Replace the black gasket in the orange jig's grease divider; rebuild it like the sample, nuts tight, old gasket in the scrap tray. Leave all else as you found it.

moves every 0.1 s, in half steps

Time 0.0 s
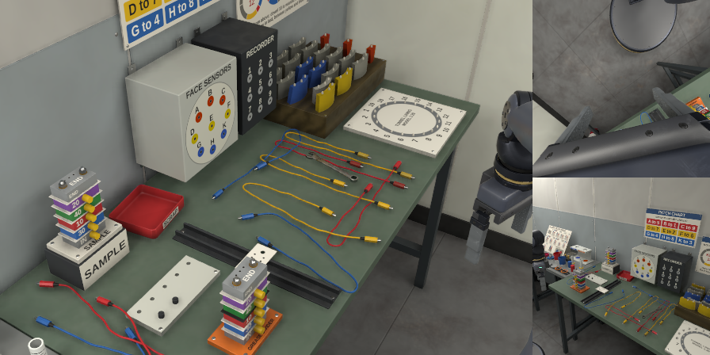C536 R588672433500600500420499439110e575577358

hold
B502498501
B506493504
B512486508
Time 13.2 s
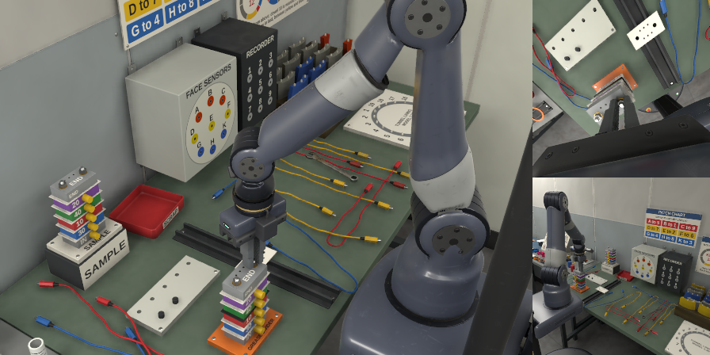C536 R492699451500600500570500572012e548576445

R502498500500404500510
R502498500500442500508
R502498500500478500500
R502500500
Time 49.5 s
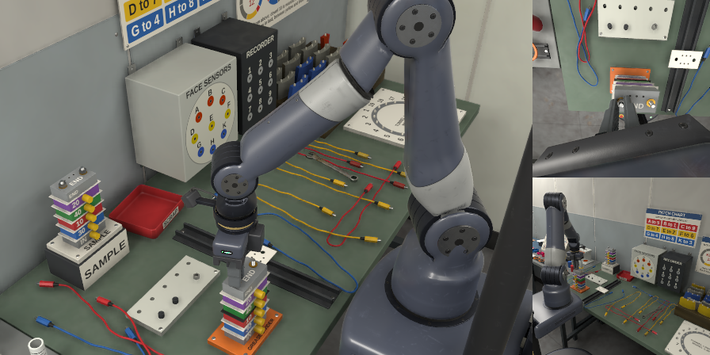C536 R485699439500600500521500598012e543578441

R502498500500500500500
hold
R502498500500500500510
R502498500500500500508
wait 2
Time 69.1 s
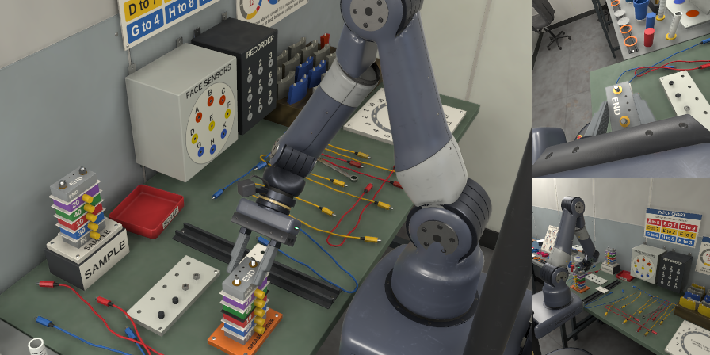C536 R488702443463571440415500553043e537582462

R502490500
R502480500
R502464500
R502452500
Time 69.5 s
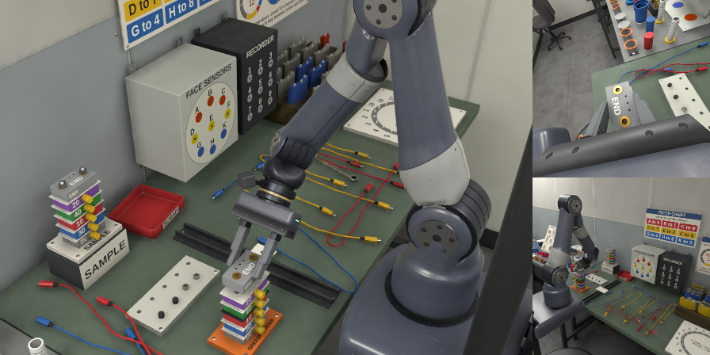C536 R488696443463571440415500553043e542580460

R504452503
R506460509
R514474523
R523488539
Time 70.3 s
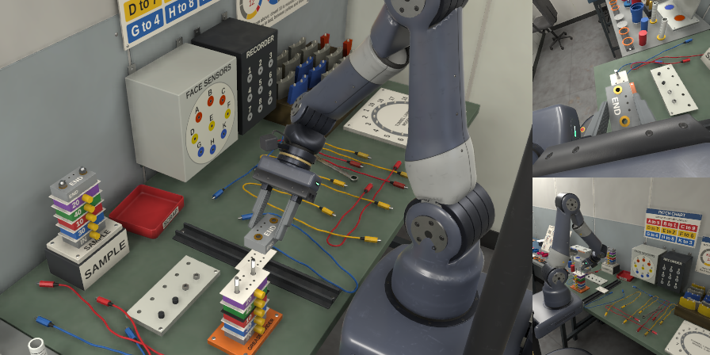C536 R497689459462570440415500553043e552577461

R540506569
R539512566
R532518555
R523524539
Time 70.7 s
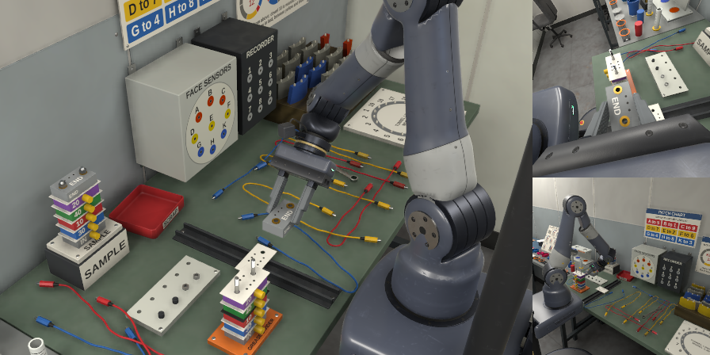C536 R505692474462570440415500553043e553579470

R516528525
R511530516
R508532512
R504532509
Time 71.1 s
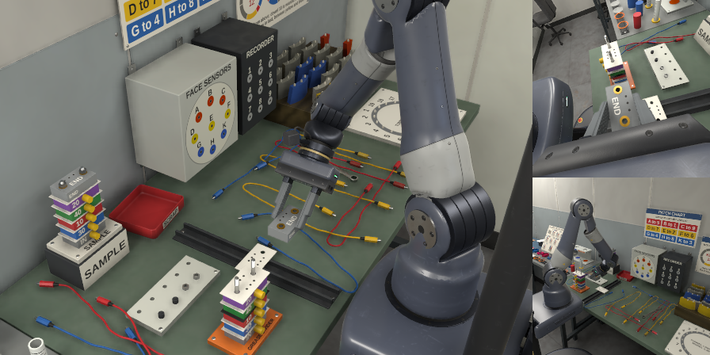C536 R507699477462570440415500553043e550583477

R503532507
R503534505
R502534500
R502534500
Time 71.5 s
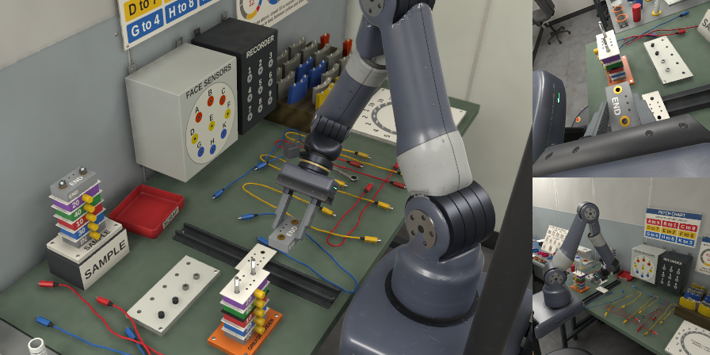C536 R508707478462570440415500553043e547587484

R500534500
R500534500
R502532498
R502532500
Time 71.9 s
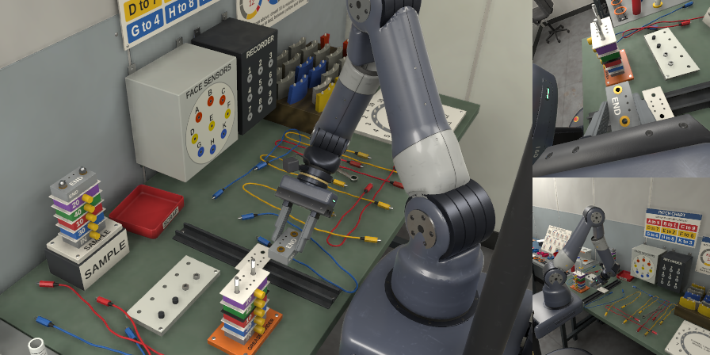C536 R508715478462570440415500553043e543592490

R500534500
R500534500
R502532500
R502532500
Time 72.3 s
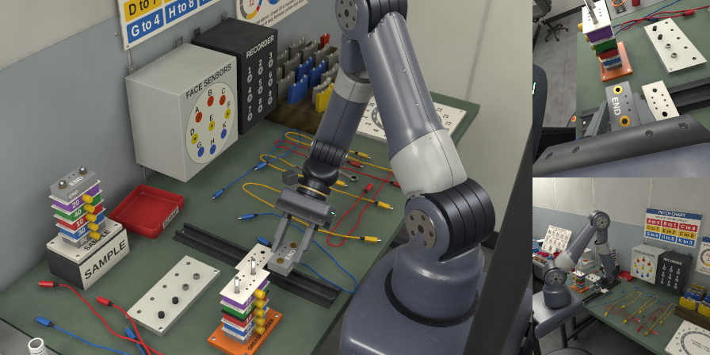C536 R508723478462571440415500553043e540598496

R502534498
R500532500
R500524500
R502516500
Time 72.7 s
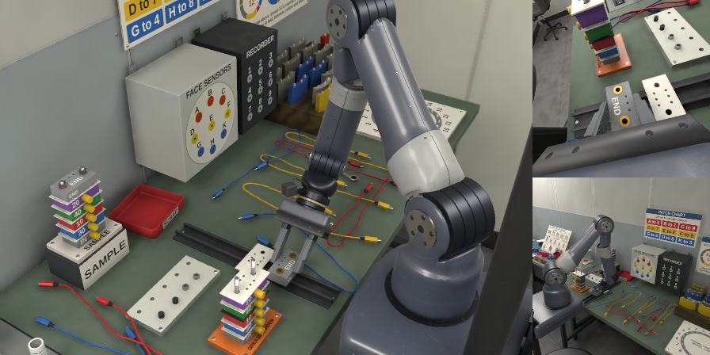C536 R508729478462570440415500553043e537604501

R502512500
R500510500
hold
hold
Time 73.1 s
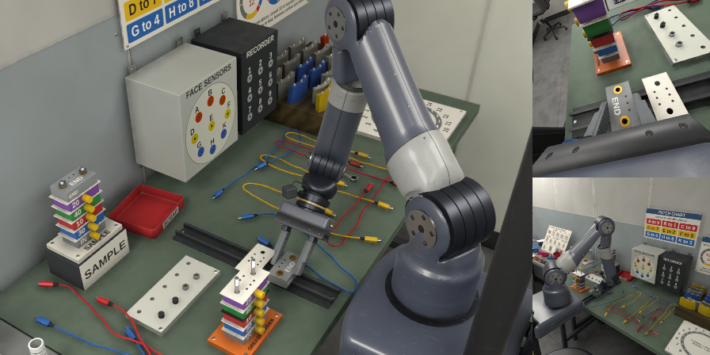C536 R508730478462570440415500553043e536605502

R500506498500500500518
hold
hold
hold
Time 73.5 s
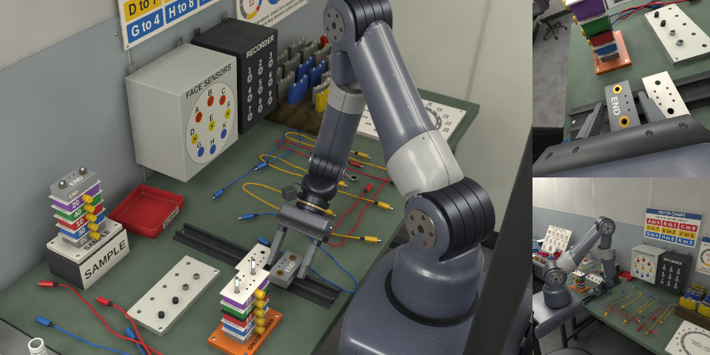C536 R508731478462570440415500553061e536606503

hold
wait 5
R500486498
R500470498
R502446500
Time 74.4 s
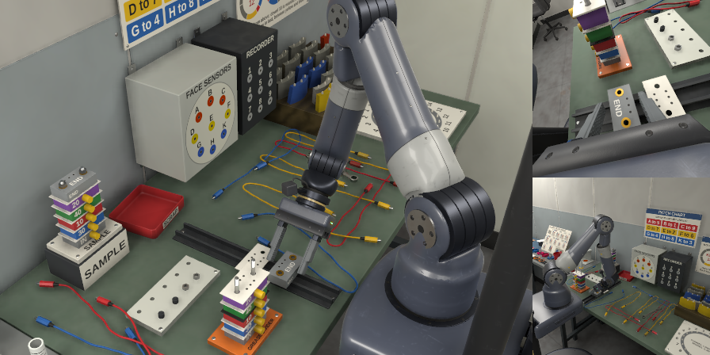C536 R507727477462570440415500553061e537603501

R502424500
R502406498
R501400496
R496398489
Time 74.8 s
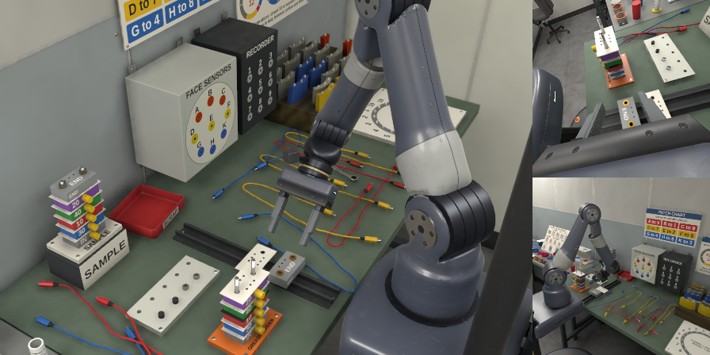C536 R507706477462571440415500553061e546588486

R488404477
R474424454500500500500
R460448431
R451472416
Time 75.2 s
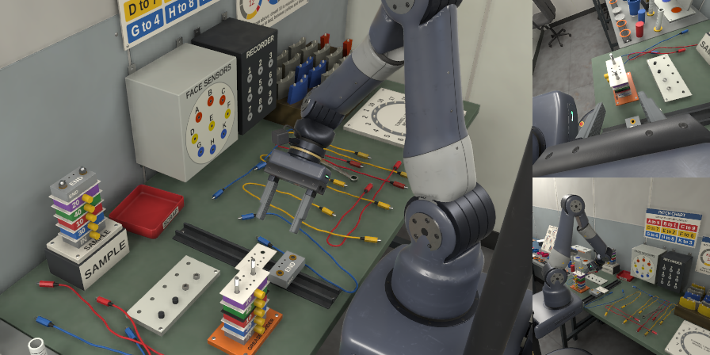C536 R501691466463571441415500553061e552579467

R449490411
R451500416
R455506424
R469528447
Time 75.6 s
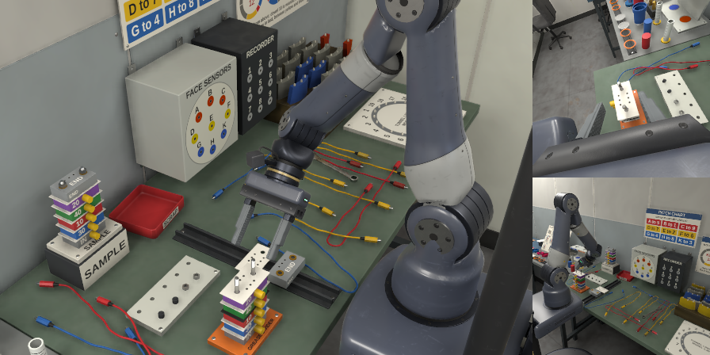C536 R491692448463571440415500553061e549577459

R485552473
R494558491
R498552500
R502540502
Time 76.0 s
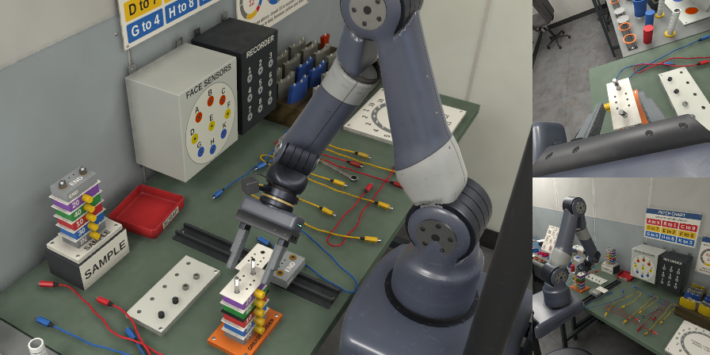C536 R489704446463571440415500553061e538582464

R502530500
R502516500
hold
hold
hold
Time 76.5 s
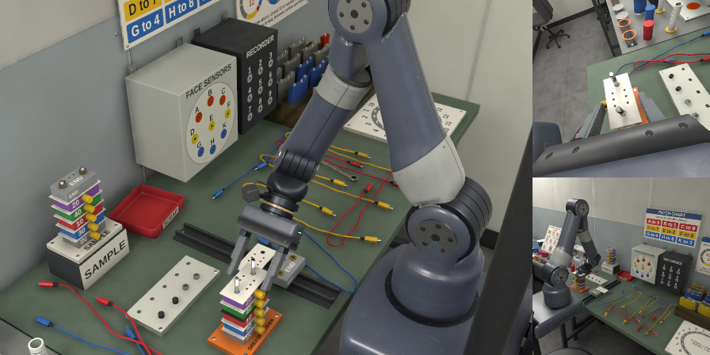C536 R489707446463571440415500553061e534585467

R502500500500500500474
hold
hold
R500498500
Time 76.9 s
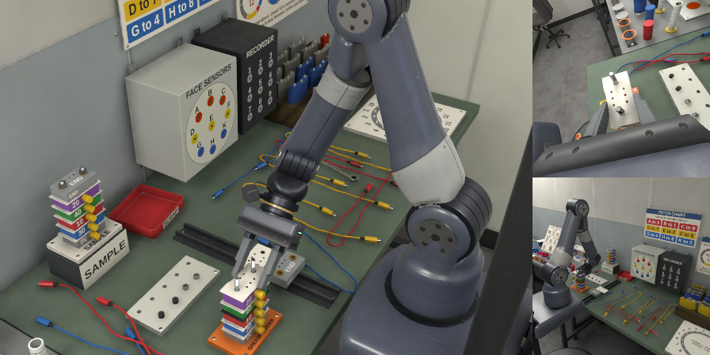C536 R489707446463571440415500553044e534585467

hold
hold
hold
hold
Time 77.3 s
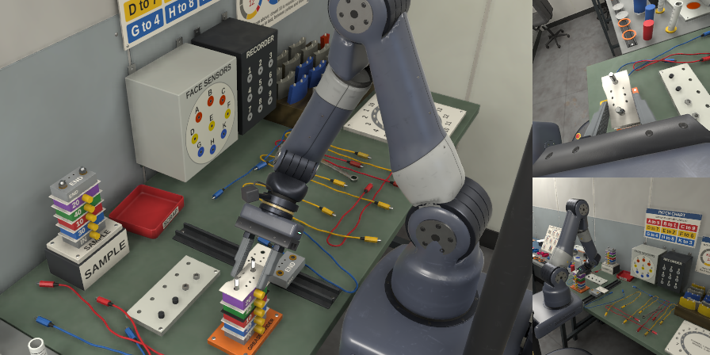C536 R489707446463571440415500553044e534585467

hold
hold
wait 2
R502490500
R502478500
